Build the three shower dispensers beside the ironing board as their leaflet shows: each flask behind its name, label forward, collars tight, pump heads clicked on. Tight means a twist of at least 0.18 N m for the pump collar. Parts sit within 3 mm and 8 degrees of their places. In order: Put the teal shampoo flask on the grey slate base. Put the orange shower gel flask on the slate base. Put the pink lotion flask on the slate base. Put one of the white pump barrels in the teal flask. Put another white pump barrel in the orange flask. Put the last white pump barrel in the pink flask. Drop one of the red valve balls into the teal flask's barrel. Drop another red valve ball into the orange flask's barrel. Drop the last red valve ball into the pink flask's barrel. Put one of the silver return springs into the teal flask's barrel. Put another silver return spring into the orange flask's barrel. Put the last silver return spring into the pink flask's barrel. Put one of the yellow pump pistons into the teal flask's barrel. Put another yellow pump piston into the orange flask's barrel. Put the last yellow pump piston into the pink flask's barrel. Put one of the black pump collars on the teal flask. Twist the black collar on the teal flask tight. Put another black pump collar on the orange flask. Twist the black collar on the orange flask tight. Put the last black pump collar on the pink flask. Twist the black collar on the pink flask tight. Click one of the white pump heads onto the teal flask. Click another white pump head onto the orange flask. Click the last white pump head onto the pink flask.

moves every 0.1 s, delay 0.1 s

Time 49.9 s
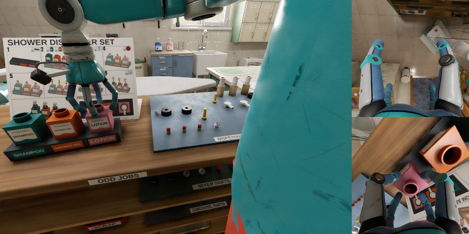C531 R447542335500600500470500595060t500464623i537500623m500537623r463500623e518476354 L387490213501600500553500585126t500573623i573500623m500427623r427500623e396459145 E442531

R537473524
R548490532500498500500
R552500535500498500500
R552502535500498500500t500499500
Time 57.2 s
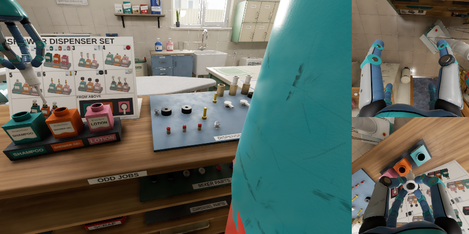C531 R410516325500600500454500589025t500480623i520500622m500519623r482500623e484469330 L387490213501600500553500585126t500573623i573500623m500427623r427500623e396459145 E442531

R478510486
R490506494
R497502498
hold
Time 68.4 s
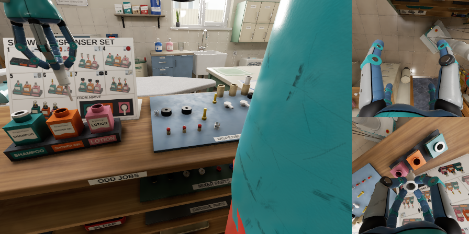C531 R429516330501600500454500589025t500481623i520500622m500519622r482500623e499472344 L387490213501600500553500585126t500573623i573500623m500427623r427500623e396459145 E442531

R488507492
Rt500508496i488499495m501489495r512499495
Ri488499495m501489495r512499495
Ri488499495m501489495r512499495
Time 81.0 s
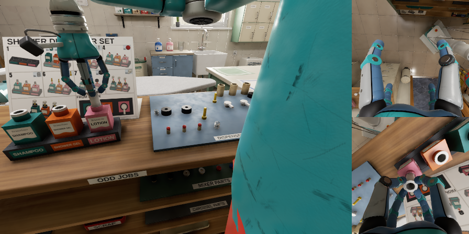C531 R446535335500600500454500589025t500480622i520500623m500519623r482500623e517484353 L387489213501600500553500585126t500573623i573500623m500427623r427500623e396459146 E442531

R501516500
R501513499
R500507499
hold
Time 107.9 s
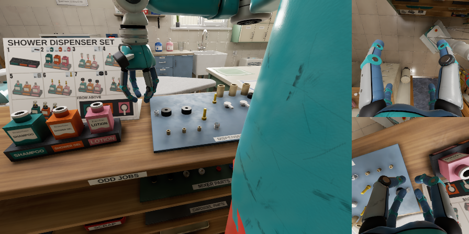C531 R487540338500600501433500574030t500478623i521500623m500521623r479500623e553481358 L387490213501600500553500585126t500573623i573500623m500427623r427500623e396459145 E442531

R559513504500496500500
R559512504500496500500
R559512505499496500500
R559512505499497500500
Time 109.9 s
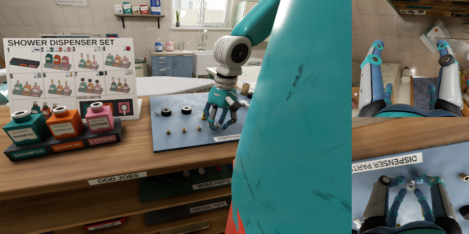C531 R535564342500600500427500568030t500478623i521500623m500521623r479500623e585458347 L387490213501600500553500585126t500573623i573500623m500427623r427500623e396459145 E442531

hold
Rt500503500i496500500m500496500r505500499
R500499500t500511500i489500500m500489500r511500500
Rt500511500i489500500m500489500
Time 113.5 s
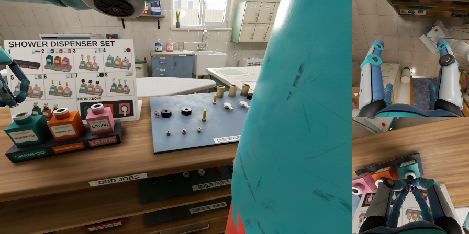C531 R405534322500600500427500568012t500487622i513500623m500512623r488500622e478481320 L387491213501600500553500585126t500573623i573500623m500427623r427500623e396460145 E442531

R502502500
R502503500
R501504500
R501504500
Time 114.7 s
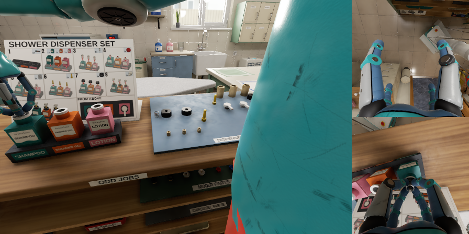C531 R406541323500600500427500568012t500487622i513500622m500512622r487500623e478484319 L387491213501600500553500585126t500573623i573500623m500427623r427500623e396460145 E442531

hold
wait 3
Rt500502499i496500498m500497498r504500498
Rt500499500i501500500m500501500r499500500
Rt500498500i502500500m500502500r498500500
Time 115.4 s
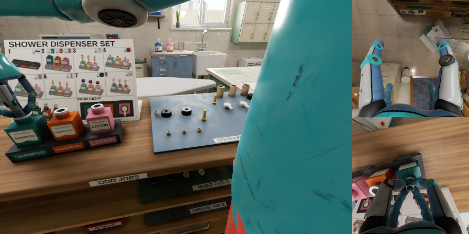C531 R406541322500600500427500568013t500486622i513500623m500513622r487500623e478485319 L387491213501600500553500585126t500573623i573500623m500427623r427500623e396460145 E442531

Rt500497500i503500500m500503500r497500500
Rt500496500i504500500m500504500r496500500
Rt500495500i506500500m500506500r494500500
Rt500496500m500506500
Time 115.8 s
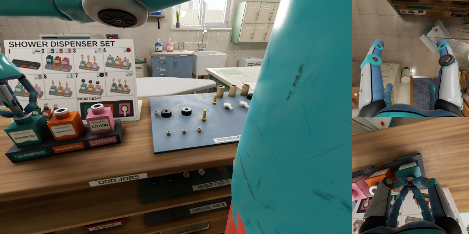C531 R406541322500600500427500568020t500483623i517500623m500516623r484500623e478485319 L387491213501600500553500585126t500573623i573500623m500427623r427500623e396460145 E442531

Rt500497500i504500500r496500500
hold
Rm500501501
R503490500
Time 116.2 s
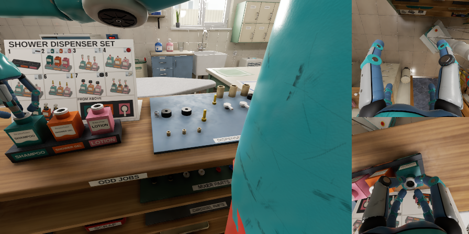C531 R406541322500600500427500568029t500479623i521500623m500521623r479500623e478485319 L387491213501600500553500585126t500573623i573500623m500427623r427500623e396460145 E442531

R507478501
R518474504
R533480507
R545488510
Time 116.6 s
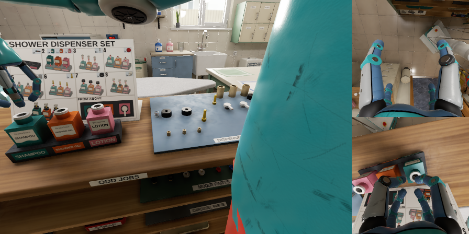C531 R413533324499600500427499568029t500479623i521500623m500521623r479500623e486484330 L387491213501600500553500585126t500573623i573500623m500427623r427500623e396460145 E442531

R555496512
R562502513e555510542
R566505514
R566505514
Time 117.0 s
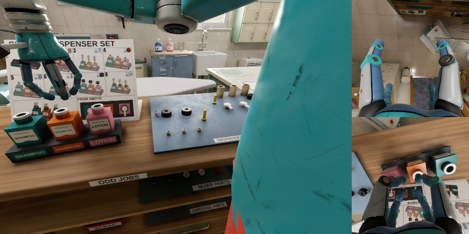C531 R438533330499600500427499568029t500479623i521500623m500521623r479500623e508488348 L387491213501600500553500585126t500573623i573500623m500427623r427500623e396460145 E442531

R565506513500500499500
R565507512
R565507511
R565506511
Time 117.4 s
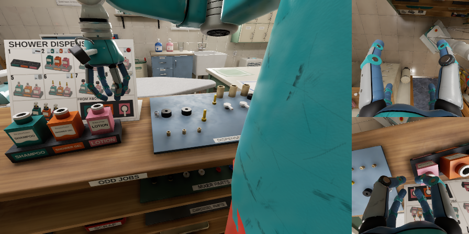C531 R470536336500600500427500568029t500479623i521500623m500521623r479500623e536488357 L387491213501600500553500585126t500573623i573500623m500427623r427500623e396460145 E442531

R565506510
R565507510
R565507510
R565507510e561453486
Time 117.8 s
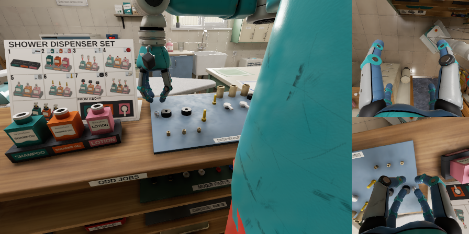C531 R498540341500600500427500568029t500479623i521500623m500521623r479500623e565478357 L387491213501600500553500585126t500573623i573500623m500427623r427500623e396460145 E442531

R565506509
R565506508
R565506508
R566506508
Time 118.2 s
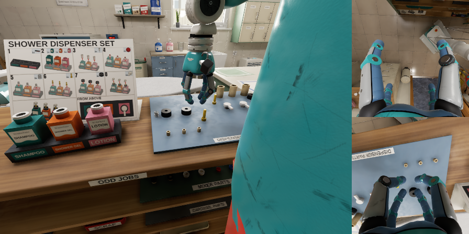C531 R523543344500600500427500568029t500479623i521500623m500521623r479500623e583449345 L387491213501600500553500585126t500573623i573500623m500427623r427500623e396460145 E442531

R565506508
R565505508
R565506507500499500500
R565506506
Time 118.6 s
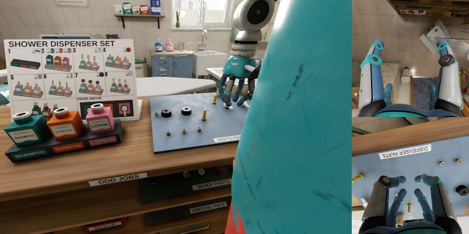C531 R555546347500600500426500568029t500479623i521500623m500521623r479500623e583428333 L387491213501600500553500585126t500573623i573500623m500427623r427500623e396460145 E442531

R566506506
R566506505
R565506505
R565506504
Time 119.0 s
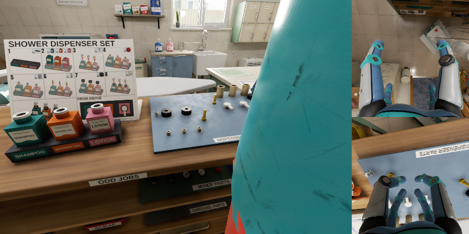C531 R583549350500600501427499568029t500479623i521500623m500521623r479500623e588426327 L387491213501600500553500585126t500573623i573500623m500427623r427500623e396460145 E442531

R563507503499500500500
R557509502
R541513501
R525514500
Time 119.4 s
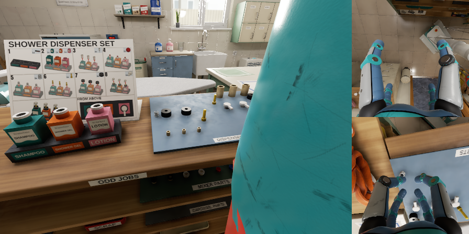C531 R603554351500600500427500568029t500479623i521500623m500521623r479500623e599433322 L387491213501600500553500585126t500573623i573500623m500427623r427500623e396460145 E442531

R511508500
R504502500
hold
hold
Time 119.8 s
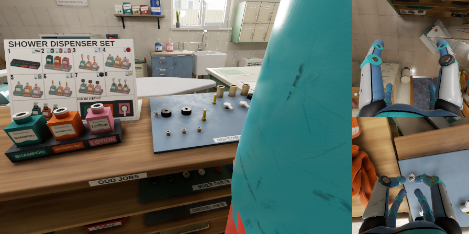C531 R606555351500600500427500568029t500479623i521500623m500521623r479500623e600435323 L387491213501600500553500585126t500573623i573500623m500427623r427500623e396460145 E442531

R498508501
R496518502
R497520502
R499516501
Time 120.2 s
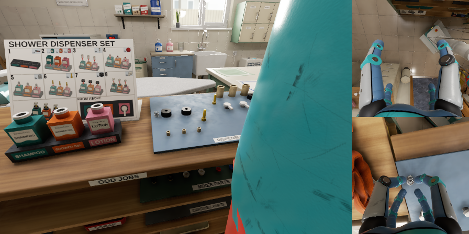C531 R604562352500600500427500568029t500479623i521500623m500521623r479500623e599440328 L387491213501600500553500585126t500573623i573500623m500427623r427500623e396460145 E442531

R500509499
hold
R501499500
hold
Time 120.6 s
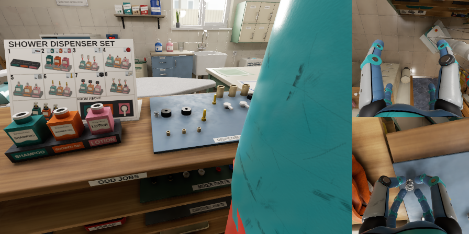C531 R604564352500600500427500568029t500479623i521500623m500521623r479500623e599442330 L387491213501600500553500585126t500573623i573500623m500427623r427500623e396460145 E442531

Rt500503501i497500501m500495500r503500501
Rt500511501i489500501m500488500r511500501
R501499499t500509500i491500500m500491499r509500500
Rt500505498i493500497m500492497r508500497
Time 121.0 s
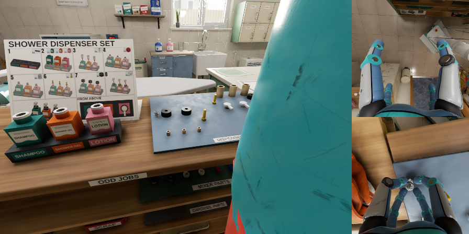C531 R605564352500600500427500568014t500486624i515500624m500514624r485500624e599442330 L387491213501600500553500585126t500573623i573500623m500427623r427500623e396460145 E442531

Rt500506497i490500495m500489495r510500495
Rt500506497
R500497500i492500497r507500497
R499485500r507500497
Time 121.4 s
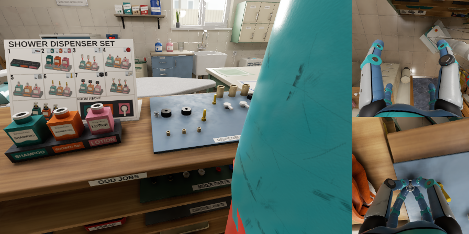C531 R605564352500600500427500568012t500487623i513500623m500512623r488500623e599442329 L387491213501600500553500585126t500573623i573500623m500427623r427500623e396460145 E442531

R496472499
R484463498
R468461498
R452470498
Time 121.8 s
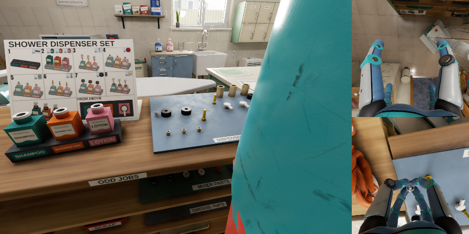C531 R597550352500600500427500568012t500487623i513500623m500512623r488500623e597430322 L387491213501600500553500585126t500573623i573500623m500427623r427500623e396460145 E442531

R441481498
R436487497500500500500
R435488497
R435489496
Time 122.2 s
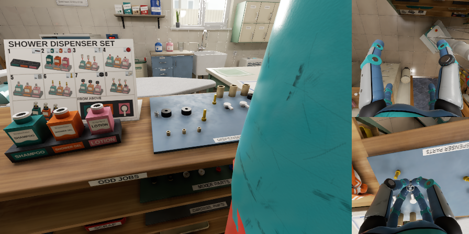C531 R571543350501600500427501568012t500487623i513500623m500512623r488500623e586423326 L387491213501600500553500585126t500573623i573500623m500427623r427500623e396460145 E442531

R435491496
R435492495
R435493494
R435494493
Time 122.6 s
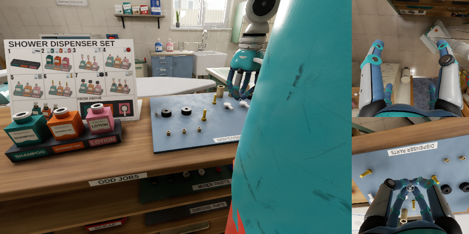C531 R539540347501600499426501568012t500487623i513500623m500512623r488500623e582428333 L387491213501600500553500585126t500573623i573500623m500427623r427500623e396460145 E442531

R436495494501500501500
R438494494
R441493494e494586537
R440493493500501501500e476591533
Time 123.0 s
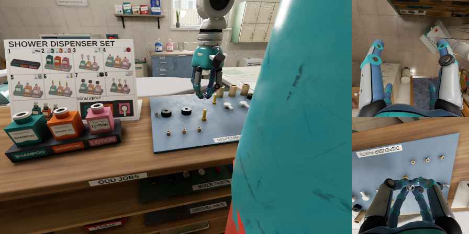C531 R515539345500600500426500568012t500487623i513500623m500512623r488500623e582457348 L387491213501600500553500585126t500573623i573500623m500427623r427500623e396460145 E442531

R437494491e455579527
R437494489e439559519
R436492488e433539513
R437493488
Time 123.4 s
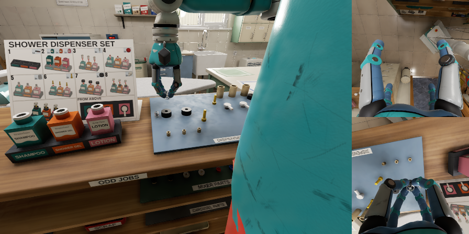C531 R488537341500600500427500568012t500487623i513500623m500512623r488500623e558484357 L387492213501600500553500585126t500573623i573500623m500427623r427500623e396460145 E442531

R437493488
R437492488
R437492487
R438492486i493499496r507499497
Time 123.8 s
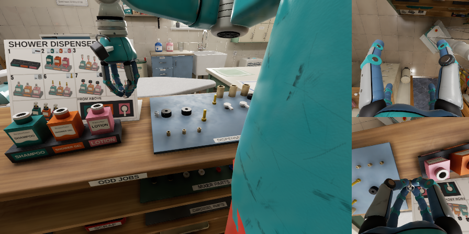C531 R460534336500600500427500568012t500487623i513500623m500512623r488500623e529491355 L387491213501600500553500585126t500573623i573500623m500427623r427500623e396460145 E442531

R438492485i493499496r507499497
R441493486i493499496r507499497
R445495487t500506497i493499497r507499497
R458501490i493499497r507499497
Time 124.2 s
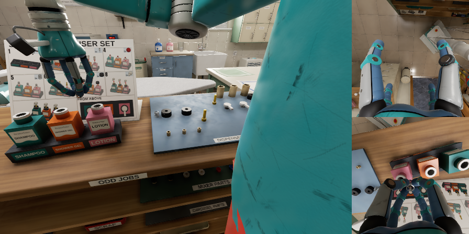C531 R434531330501600500427500568012t500487623i513500623m500512623r488500623e504489345 L387491213501600500553500585126t500573623i573500623m500427623r427500623e396460145 E442531

R472508493i493499497r507499497
R486508497i493499497r507499497
Ri493499497r507499497
Ri493498497m500490495r507498497
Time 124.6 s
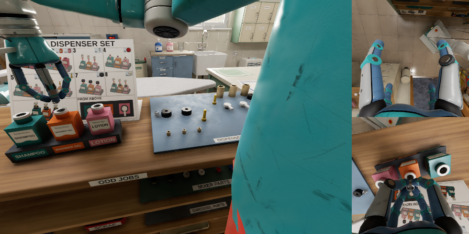C531 R426534328500600500426500568012t500487623i513500623m500512623r488500623e497489340 L387491213501600500553500585126t500573623i573500623m500427623r427500623e396460145 E442531

Ri493498497r507498497
Ri493498497r507498497
R501500499i493498497r507498497
R501502499i493498497r507498497
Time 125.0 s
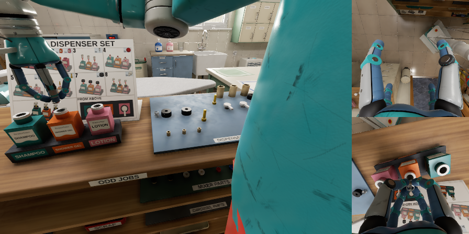C531 R426534328500600500427499568012t500487623i513500623m500512623r488500623e497489340 L387491213501600500553500585126t500573623i573500623m500427623r427500623e396460145 E442531

R501504499i493498497r507498497
R501504499i493498497r507498497
R502504500i493498497r507498497
R502504500i493498496r507498496
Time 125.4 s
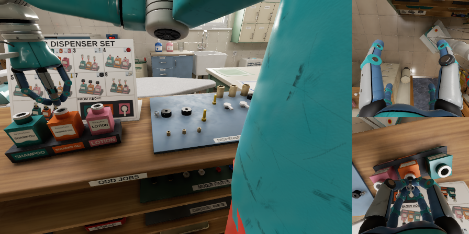C531 R426537328500600500427500568012t500487623i513500623m500512623r488500623e497490340 L387491213501600500553500585126t500573623i573500623m500427623r427500623e396460145 E442531

R501504500i493498496r507498496
R500503499i493498497r507498497
R501503499i493498497r506498497
R501504499i493498497r507498497
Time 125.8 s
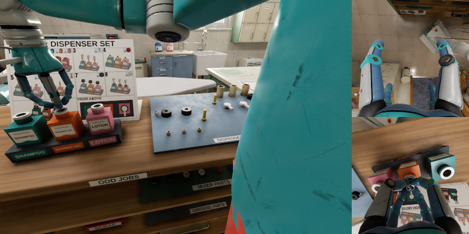C531 R426539328500600500426499568012t500487623i513500623m500512623r488500623e497492339 L387491213501600500553500585126t500573623i573500623m500427623r427500623e396460145 E442531

R501504500i493498497r507498497
R501504500i493498497r507498497
Ri493498497r507498497
Ri493498497r507498497
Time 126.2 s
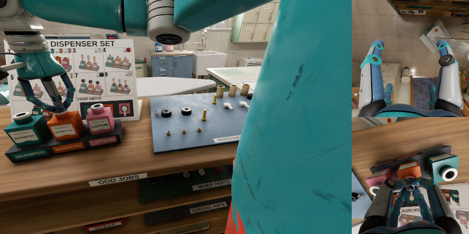C531 R426541328500600500426499568012t500487623i513500623m500512623r488500623e498493339 L387491213501600500553500585126t500573623i573500623m500427623r427500623e396460145 E442531

Ri493498497r507498497
Ri493498497r507498497
Rt500505498i494498497m500492496r506498497
Rt500502499i497499499m500496498r502499499
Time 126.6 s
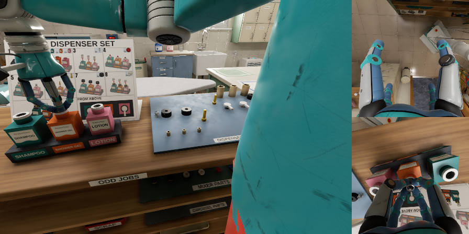C531 R426541328500600500426499568012t500487623i513500623m500512623r488500623e498493339 L387491213501600500553500585126t500573623i573500623m500427623r427500623e396460145 E442531

Rt500499500i501500500m500501500r499500500
Rt500498500i502500500m500502500r498500500
Rt500497500i503500500m500503500r497500500
Rt500496500i504500500m500504500r496500500
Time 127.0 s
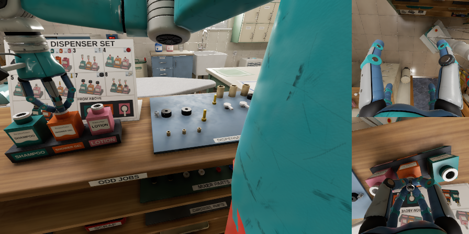C531 R426541328500600500426499568016t500485623i515500623m500514623r486500623e498493339 L387491213501600500553500585126t500573623i573500623m500427623r427500623e396460145 E442531

Rt500494500i506500500m500507500r493500500
Rt500495500
Ri504500500
hold
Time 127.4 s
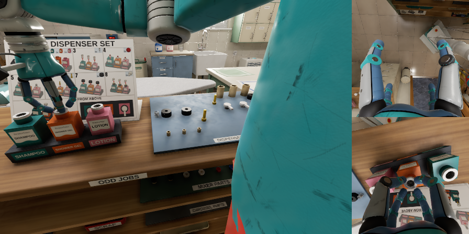C531 R426541328500600500426499568028t500479623i521500623m500521623r479500623e498493339 L387491213501600500553500585126t500573623i573500623m500427623r427500623e396460145 E442531

R501498499
R503489501
R507477503
R520473512500499500500
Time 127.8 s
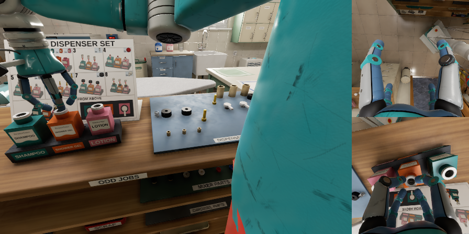C531 R427536329500600500426499568029t500479623i522500623m500521623r479500623e498491341 L387491213501600500553500585126t500573623i573500623m500427623r427500623e396460145 E442531

R536477522500497500500
R548484529500496500500e544494528
R553487532500495499500e551492527
R554487532500495499500e553491523
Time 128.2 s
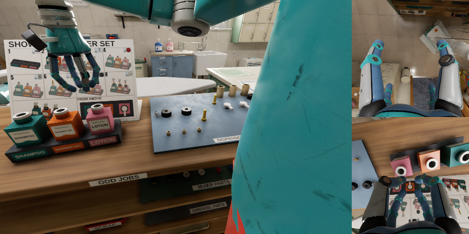C531 R448528342500600501422500563029t500479623i522500623m500521623r479500623e516488352 L387491213501600500553500585126t500573623i573500623m500427623r427500623e396460145 E442531

R553486532500495500500e554488519
R553485532500494500500e553487514
R553484532499494499500e554483510
R551492531499496499500e551486505
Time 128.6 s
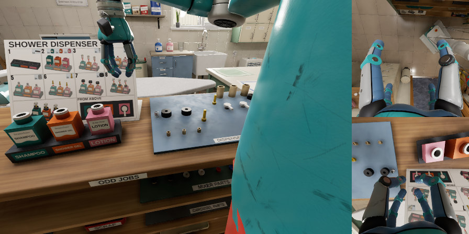C531 R468523355500600500418500557029t500479623i522500623m500521623r479500623e540482358 L387491213501600500553500585126t500573623i573500623m500427623r427500623e396460145 E442531

R547504529500497499500e547490501
R532527520
R514549509500499500500
R504558502
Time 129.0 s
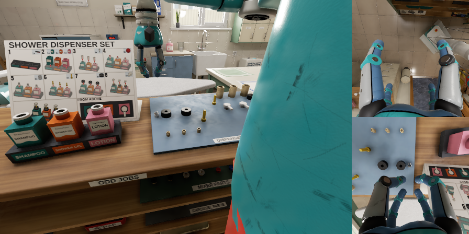C531 R482534364500600500416500554029t500479623i522500623m500521623r479500623e554483358 L387492213501600500553500585126t500573623i573500623m500427623r427500623e396460145 E442531

R501555500
R501545500
R500532499
R500517499
